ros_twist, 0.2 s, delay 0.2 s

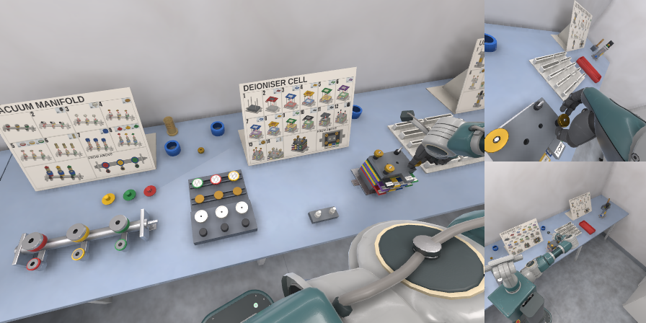R 225 -713 133, 0 -1 -100, 6 -100 1, 30, tips 15 24 124, 24 70 125, 6 70 125, -10 41 63, -21 39 59. Base. Head -27 55. Camera 114 -40 713, 51 -25 -82, -45 -89 0

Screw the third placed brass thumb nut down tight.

twist: {linear: {x: 0.002, y: 0.000, z: 0.001}, angular: {x: -0.01, y: 0.00, z: 0.64}}
gripper: {position: 0.030}
thumb: {thumb_x: 0.000, thumb_y: 0.000, thumb_z: 0.000}
index: {index_x: 0.000, index_y: 0.000, index_z: 0.000}
middle: {middle_x: 0.000, middle_y: 0.000, middle_z: 0.000}
ring: {ring_x: 0.000, ring_y: 0.000, ring_z: 0.005}
little: {little_x: 0.000, little_y: 0.000, little_z: 0.000}
cmd_vel: {linear: {x: 0.000, y: 0.000}, angular: {z: 0.00}}
head: {pan: 0.00, tilt: 0.00}
